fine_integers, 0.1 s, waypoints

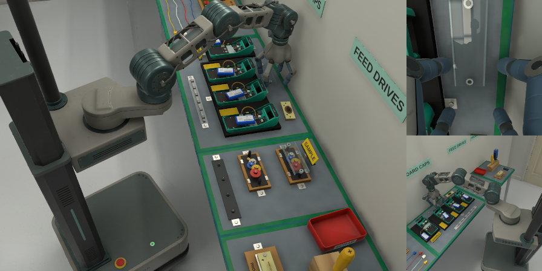R 731 -87 35, -1 0 -100, 37 -93 0, 92, tips 0 -56 157, 56 0 157, 0 56 157, -56 0 158. Base. Camera -207 -929 1021, 39 55 -74, 82 -57 1
73122,-8713,3485,30849,5868,-96,9249,0,-5589,15738,5576,0,15747,0,5560,15743,-5563,0,15778,0,0,0

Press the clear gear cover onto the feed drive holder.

73074,-8711,3550,30848,5874,-82,9178,0,-5596,15703,5583,0,15756,0,5586,15753,-5602,0,15781,0,0,4
